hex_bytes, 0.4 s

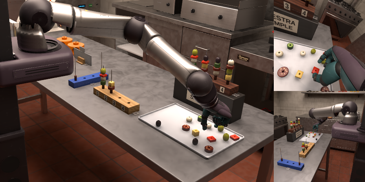R 290 595 1059, -9 98 19, 92 0 40, 20, tips 15 23 124, 15 71 125, 7 43 74, -10 40 66, -22 39 60. Base. Camera 657, 2 41 91, 100 -5 0

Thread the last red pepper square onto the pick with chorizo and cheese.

7C681584481081181ACC0800800800800800800800800800800800800800800800800800800
